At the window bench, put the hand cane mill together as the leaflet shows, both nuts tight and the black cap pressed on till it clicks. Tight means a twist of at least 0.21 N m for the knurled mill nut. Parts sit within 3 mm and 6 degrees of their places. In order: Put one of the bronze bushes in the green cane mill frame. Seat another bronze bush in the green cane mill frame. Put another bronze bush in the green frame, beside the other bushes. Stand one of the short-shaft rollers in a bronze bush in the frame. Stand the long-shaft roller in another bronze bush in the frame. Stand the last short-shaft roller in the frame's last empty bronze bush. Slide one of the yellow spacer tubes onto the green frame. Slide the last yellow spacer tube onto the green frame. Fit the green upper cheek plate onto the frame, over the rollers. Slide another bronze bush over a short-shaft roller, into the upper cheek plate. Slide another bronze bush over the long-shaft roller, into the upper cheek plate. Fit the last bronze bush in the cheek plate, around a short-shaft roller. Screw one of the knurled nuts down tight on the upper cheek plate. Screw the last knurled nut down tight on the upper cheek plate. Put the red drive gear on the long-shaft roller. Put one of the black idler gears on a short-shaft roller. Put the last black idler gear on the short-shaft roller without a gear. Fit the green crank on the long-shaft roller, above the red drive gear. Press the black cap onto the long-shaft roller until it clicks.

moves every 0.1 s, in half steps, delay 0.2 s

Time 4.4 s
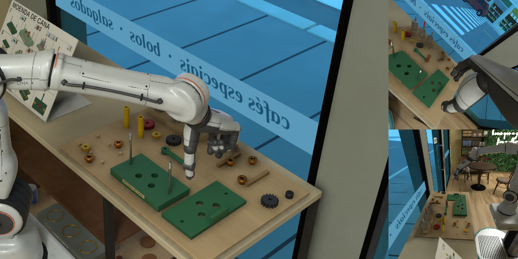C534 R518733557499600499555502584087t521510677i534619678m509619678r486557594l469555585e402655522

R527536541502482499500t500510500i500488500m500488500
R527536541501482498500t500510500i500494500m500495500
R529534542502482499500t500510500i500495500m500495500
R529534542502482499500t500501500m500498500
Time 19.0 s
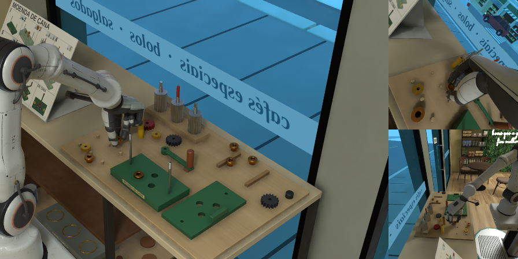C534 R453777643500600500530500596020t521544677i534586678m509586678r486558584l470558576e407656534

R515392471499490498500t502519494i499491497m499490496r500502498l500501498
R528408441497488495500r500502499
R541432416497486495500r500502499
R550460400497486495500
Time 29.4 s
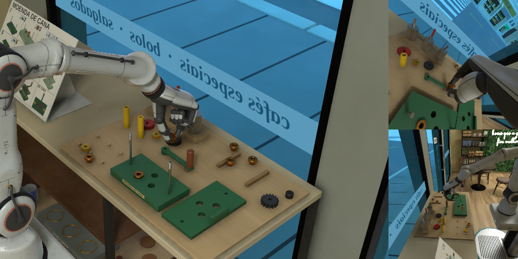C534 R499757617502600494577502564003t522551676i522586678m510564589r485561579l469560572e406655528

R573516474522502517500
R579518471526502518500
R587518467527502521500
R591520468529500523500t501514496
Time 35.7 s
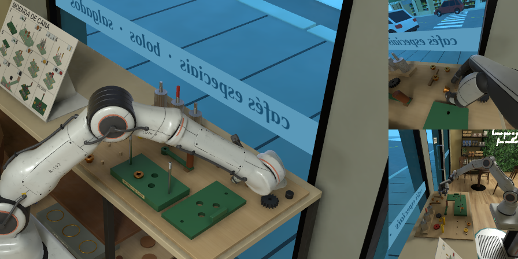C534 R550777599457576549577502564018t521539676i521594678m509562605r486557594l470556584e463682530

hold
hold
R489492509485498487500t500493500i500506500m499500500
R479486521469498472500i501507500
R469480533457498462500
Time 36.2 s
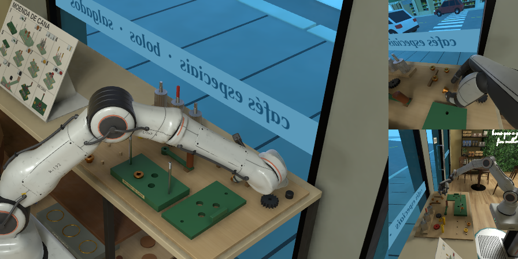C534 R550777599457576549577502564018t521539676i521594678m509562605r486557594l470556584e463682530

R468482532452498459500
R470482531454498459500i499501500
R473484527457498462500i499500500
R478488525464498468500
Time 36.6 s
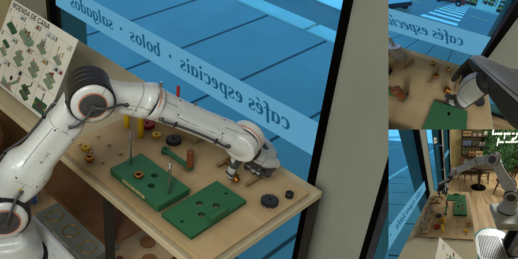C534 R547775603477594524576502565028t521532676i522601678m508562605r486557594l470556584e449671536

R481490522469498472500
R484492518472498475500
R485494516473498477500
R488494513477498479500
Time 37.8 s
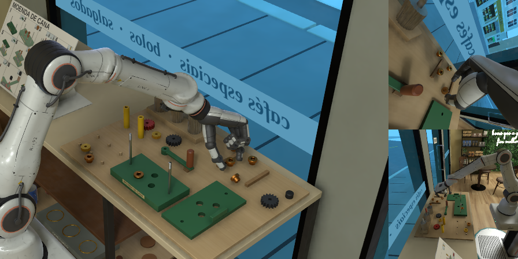C534 R540773611530589465575501566028t521532676i522601678m508562605r486557594l470556584e430664548

R498500499
hold
hold
hold
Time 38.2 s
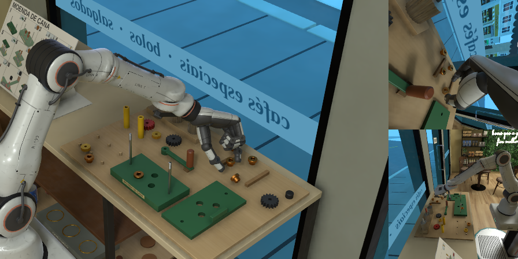C534 R540775612539582457575500567028t521532676i522601678m508562605r486557594l470556584e430665551

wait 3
R501500496
hold
R499498498
hold
R499498498500498500500t500502501i499497500
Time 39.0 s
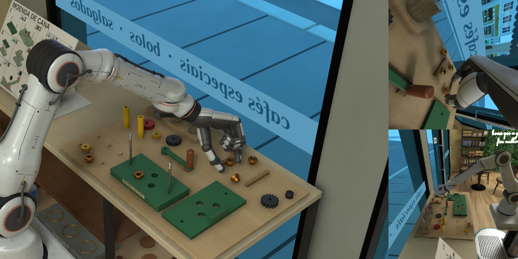C534 R540775612538582457574500567028t521532676i522601678m508562605r486557594l470556584e430666551

R500504494500490500500t501501500i500498499
R499506489500480500500t501508499i501492499m501500497r500501497l500500498
R498508487500476500500t500502500i500499500m500501500r500501500l501500500
R500506485502478501500t500507499i500494499m500500499r500501498l500500499
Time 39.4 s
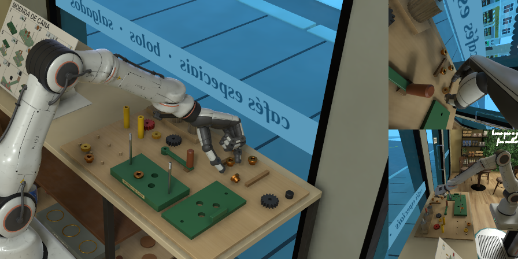C534 R540775611540582458572500569026t521533677i522600678m508561605r486557594l470556584e430665551

R500508487502480501500t499497501i499502501m500500502r500500502l500500501
R503508488500480500500t500498501
R506514487500486500500
R508520486t500499500
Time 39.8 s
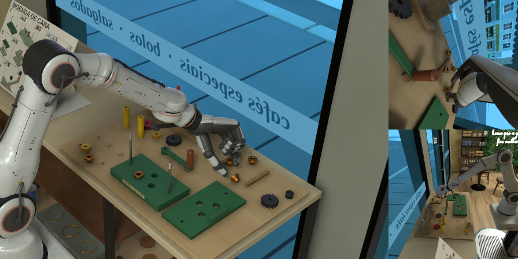C534 R540777609546582465560500580019t522538676i522596677m509562604r486557592l469556584e429663547

R512524487502498501500
R512520489
R507512492
R501502498
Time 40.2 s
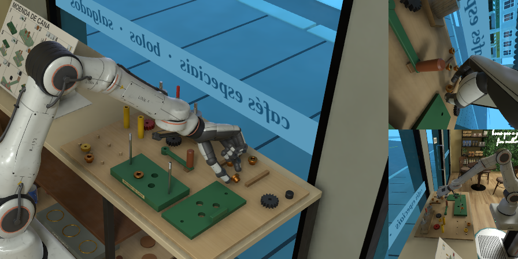C534 R542782607548582469554500584024t521535677i522598678m509561605r486557594l469556584e431664546

hold
hold
hold
Rt500501500i500498500
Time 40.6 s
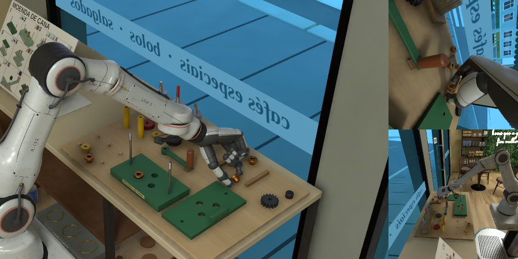C534 R543784607548582469554500584024t521535677i522598678m509561605r486557594l469556584e432665546

Rt500505500i500494500
hold
Rt500505500i500493500
Rt500504500i500493500
Rt500504500i500493500
Rt500504500i500497499
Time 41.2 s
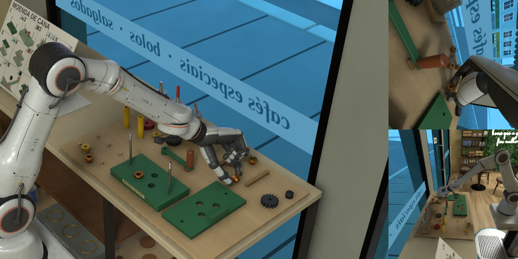C534 R543784607548582469554500584016t522540677i522593679m509561605r486557594l469556584e432665546

Rt500504499i501494498r500500499
Rt501511497i502488496m500500496r500500496l501500497
Rt502517495i503482495l501501496
Ri502482495m500500495r500500496
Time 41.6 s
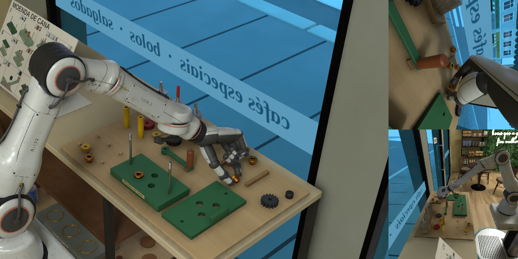C534 R543784607548582469554500584013t521541677i522589678m509562605r486557594l469556584e432665546

Rt501518495m500500495r500500496l501501496
Ri502487496r500500496
Rm500500496r500501496l501501497
Rt500505499i501494498m500500496r500501496l500501497
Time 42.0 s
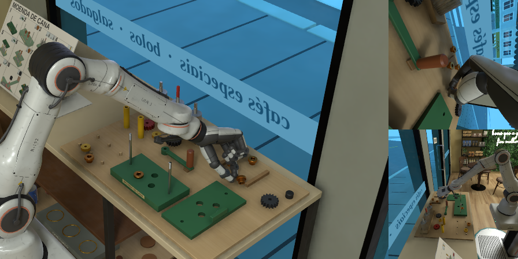C534 R543784607548582469554500584000t523555673i524573674m509562599r486557589l470557580e432665546

Rt499494504i499506504m500500508r500500508l500498507
Rt499496504
Rt499498503i499504503
Rt500505500i500497500
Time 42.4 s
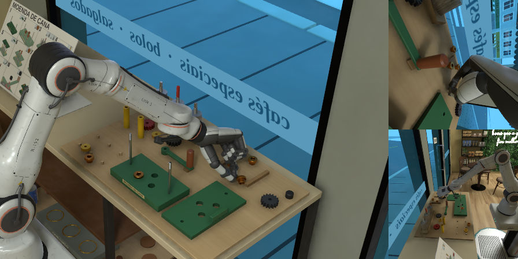C534 R543784607548582469554500584000t522555674i524574676m509562597r486557586l470557578e432665546

R496494499t500497500i499506500
R491486502t500490499i498515500
R488480505t500483500i498519501
R486480506t500482500i499518500
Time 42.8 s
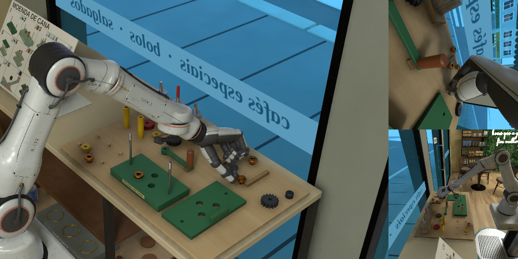C534 R543784607548582469554500584000t522554677i523577678m509562605r486557594l470555585e432665546

R488480507
R488478507
R488478505
R486480504
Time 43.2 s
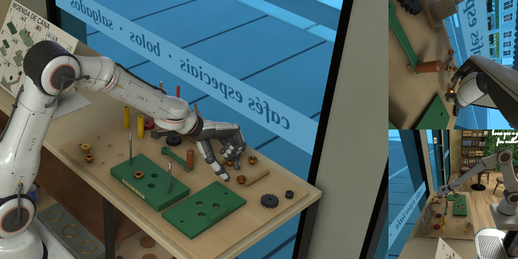C534 R541779608548582469554500584026t521534677i522599678m509562605r486557594l470555585e429663545

R491484503
R494490500
R498496499
hold
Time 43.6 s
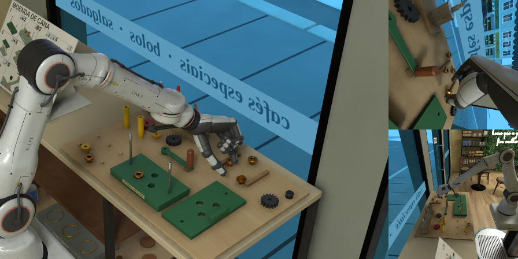C534 R538775610548582469554500584028t521532677i522601678m509562605r486557594l470555585e427662544

hold
hold
R499468498
R499440496
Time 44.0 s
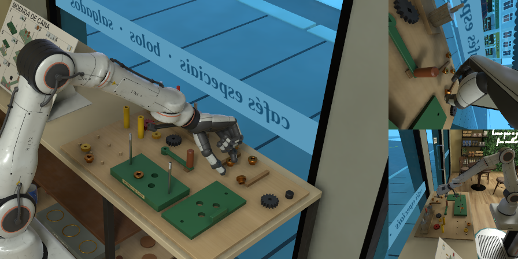C534 R538775610548582469554500584029t521532677i522601678m509562605r486557594l470555585e427662544

R503446490503496503500
R508472488507492506500
R510488488506492508500
R507494492506492508500
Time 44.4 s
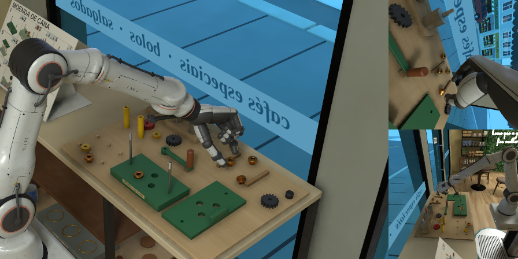C534 R538767609548582470553500585029t521532677i522601678m509562605r486557594l470555585e423660541

R504498493508490507500
R504496493507492506500
R504496493507492506500
R502498492507492506500
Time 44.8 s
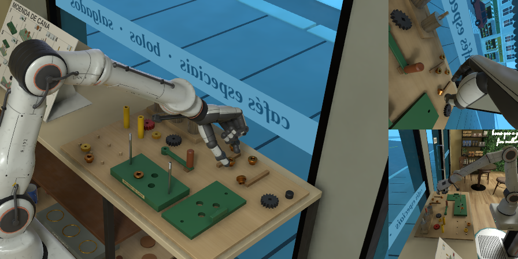C534 R540766608545586477547499588029t521532677i522601678m509562605r486557594l470555585e424660538

R503500490506492508500
R505500491508490509500
R507500492509488511500
R510500488512484514500
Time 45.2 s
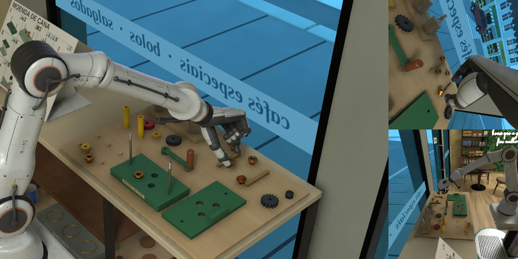C534 R541765607542589483542497591029t521532677i522601678m509562605r486557594l470555585e425660537

R515502486515478519500
R520506481517470526500
R525510478519466533500
R525510478519464535500
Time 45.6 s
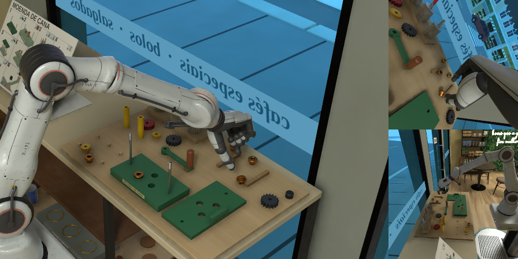C534 R542766606533594496531493595029t521532677i522601678m509562605r486557594l470555585e430661536

R521512479515468534500
R515516484510480524500
R510520486506490514500
R505518489503492509500
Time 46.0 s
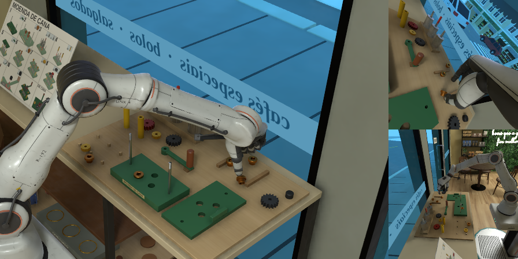C534 R546769603509599513508486599029t521532677i522601678m509562605r486557594l470555585e449671535

R504514493502494507500
R501508496
R499504498499500502500
hold
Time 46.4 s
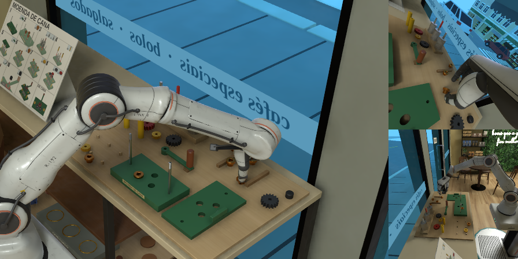C534 R548772601501599517503483599029t521532677i522601678m509562605r486557594l470555585e458678535

hold
R498498499
hold
R500504500500496500500t500505500i500495500
R503518503500486500500t500505499i500496499
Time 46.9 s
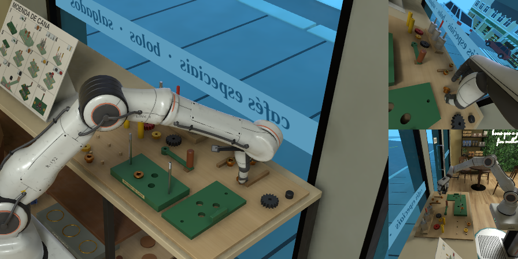C534 R548773601500599517503483599029t521532677i522601678m509562605r486557594l470555585e458678535

R505532506500480500500t500502500i500499500
R502534507500486500500t500501500i500498500
R498528506t500507499i500492499m500500498r500500498l500501498
R499524504t500499500i500499500m499500499r500500499l500500499
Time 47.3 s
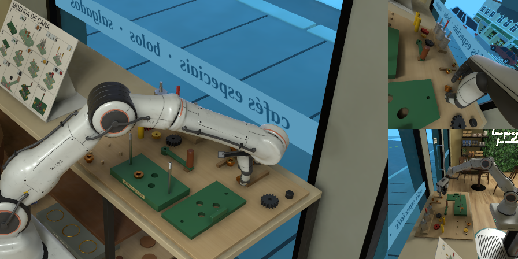C534 R549778602498599517493483598023t522536676i522598678m509562605r486557594l470555585e463683536

R499522504t500502500i500498500m499500501l501500500
R498512501t500498501i500502501r500500501
Ri499501500m500500501
hold
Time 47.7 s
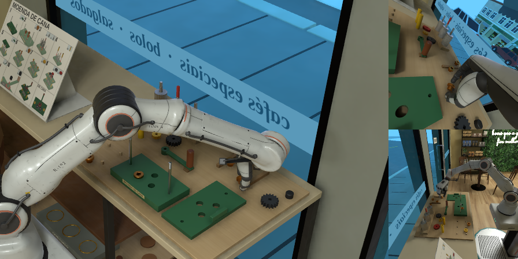C534 R549783602498599517492483598020t522538676i522595678m509562605r486557593l470555584e465686537

R498504501
Rt500503500i500496500
Rt500505500i500495500
Ri500495500
Rt500505500i500495500
Rt499504500i500495500
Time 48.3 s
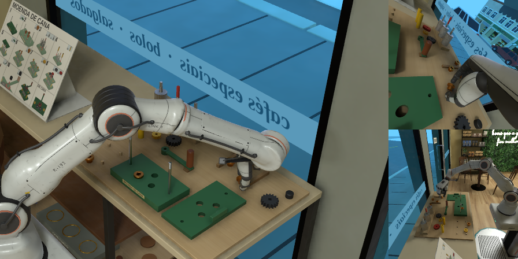C534 R549783602498599516492484598016t522540677i522593678m509562605r486557594l470555584e465686537

Rt499504500i500495500
Rt499504500i500494500
Rt500505500i501494500
Rt500505500i501494500
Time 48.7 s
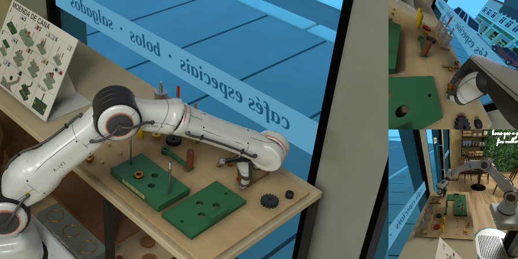C534 R549783602498599516492484598009t521545677i522587678m509562605r486557594l470555584e465686537

Rt500502499i500498499
Rt501507497i501492497m500500498r500500498l500500499
Rt501512496i502487495m500499495r500500496l500500496
Rt501515496i502485495m500500495r500500496l501500496
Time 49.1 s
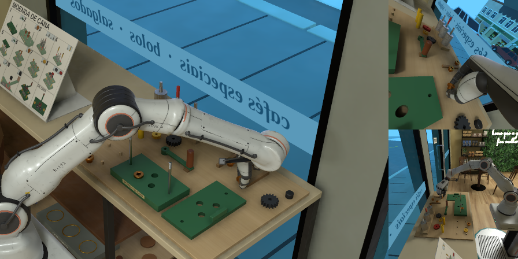C534 R549783602498599516492484598005t521547677i522583679m509562605r486557594l470555584e465686537

Rt501514496m500500495r500500496l501501496
Ri502489496m500500496r500500496l501501496
Rm500500496r500500496
Rm500500496r500501496l500501497
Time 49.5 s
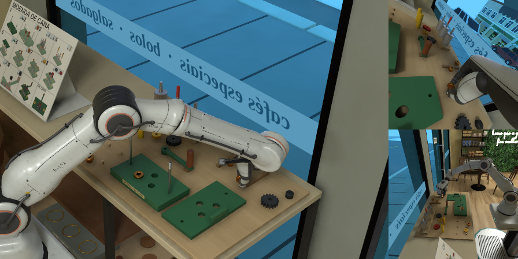C534 R549784603498599516492483598000t521549676i523580677m509562600r486557589l470556580e465686537

Rm500500496r500501496l500501497
Rm500500496r499501496l500501497
Rm500500496r499501497l500501497
Rm500500496r499501497
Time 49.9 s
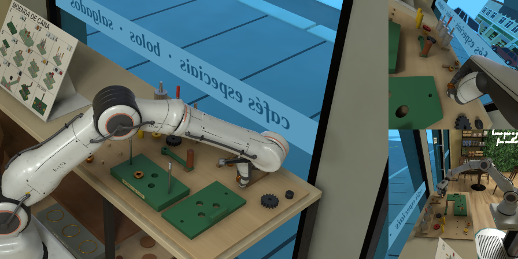C534 R549784603498599517492483598000t521550676i523580677m509562595r487557584l470557576e465686537

hold
Rm500501497r500502499l500501499
R498492499500502500500
R498470499500508500500
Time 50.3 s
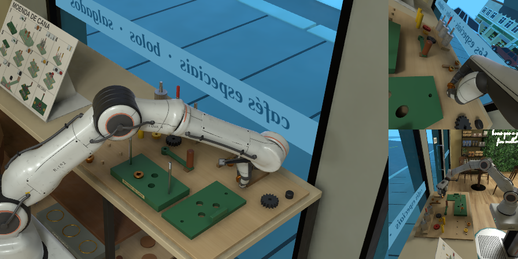C534 R549784603498599517492483598000t521550676i523580677m509563591r486558580l469558573e465686537

R498450499500520500500t502512496r499502499
R496446499501542498500
R494452500501562498500
R491456502501570498500
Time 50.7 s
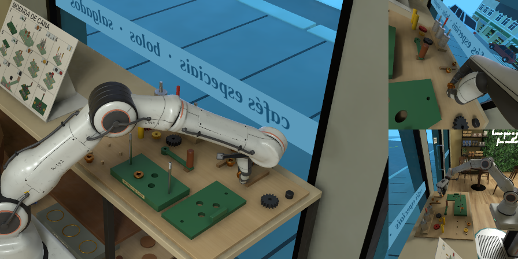C534 R549778603499599517500483599001t521550676i523580677m509564589r486560580l469559572e462682536

R491460503499568498500
R490470505499562498500
R488480507499556498500
R490488505499548498500
